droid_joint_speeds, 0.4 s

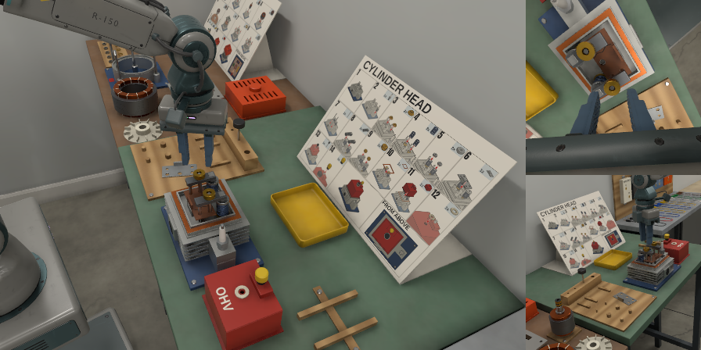R joints -4 4 -15 113 1 63 118, 449 -68 974, 0 0 -100, -78 63 0, 33. Torso joints 399. Base. Camera 188 -606 1454, 46 59 -66, 81 -58 5

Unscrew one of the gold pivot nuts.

[0.02, 0.09, 0.00, 0.12, 0.03, -0.20, -0.04, 0.70, 0.000, 0.000, 0.000, 0.000]
